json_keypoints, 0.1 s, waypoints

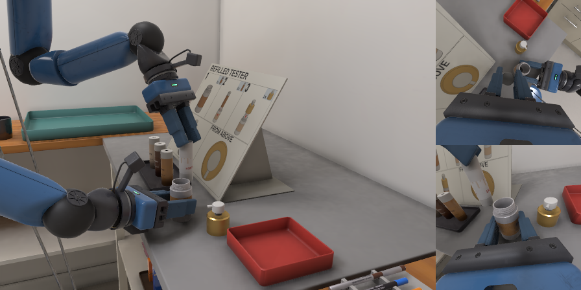R 446 59 34, 55 80 -23, 82 -57 0, 42. L 442 121 147, 47 -25 -85, -47 -88 1, 26. Base. Camera 643 -581 351, -18 94 -29, 98 20 2
{"right": {"points": [379.4, -37.7, 61.3, 420.0, 76.2, 34.2, 471.2, 40.9, 33.9]}, "left": {"points": [385.8, 150.9, 248.9, 430.9, 100.0, 147.4, 452.6, 141.0, 147.1]}, "base": [0.0, 0.0, 0.000]}

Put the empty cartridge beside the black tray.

{"right": {"points": [381.3, -39.4, 61.6, 424.1, 72.5, 34.4, 467.8, 43.4, 34.0]}, "left": {"points": [381.8, 166.3, 194.6, 435.5, 130.5, 93.0, 443.9, 148.6, 93.0]}, "base": [-0.1, 0.1, -0.001]}
